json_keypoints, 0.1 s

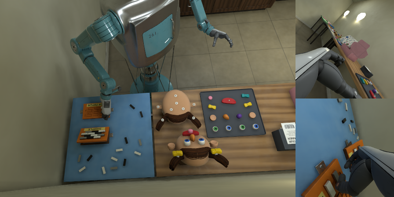R 158 -488 29, -26 -41 -88, 86 -50 -2, 10, tips 18 29 107, 18 64 108, 7 44 69. L 302 410 79, 77 -63 0, -63 -77 2, 96, tips 15 12 123, 21 -106 124, 4 -106 125. Base. Camera 648 -445 1114, -33 20 -92, 63 77 -6
{"right": {"points": [189.0, -438.5, 133.7, 145.4, -480.2, 28.9, 171.3, -495.2, 28.4], "thumb": [17.6, 29.0, 106.5], "index": [17.9, 63.6, 107.6], "middle": [6.6, 44.1, 69.4]}, "left": {"points": [208.8, 486.4, 79.1, 264.9, 365.5, 79.8, 338.4, 455.3, 77.5], "thumb": [15.1, 11.9, 123.1], "index": [21.2, -105.6, 124.3], "middle": [4.1, -106.2, 125.3]}, "base": [0.0, 0.0, 0.000]}

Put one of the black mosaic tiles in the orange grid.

{"right": {"points": [212.6, -430.0, 141.9, 173.6, -475.0, 36.7, 200.2, -487.0, 36.0], "thumb": [17.5, 29.3, 106.5], "index": [17.9, 63.8, 107.6], "middle": [6.6, 44.1, 72.5]}, "left": {"points": [208.9, 486.4, 79.2, 265.0, 365.5, 79.8, 338.5, 455.2, 77.5]}, "base": [0.0, -0.1, 0.000]}
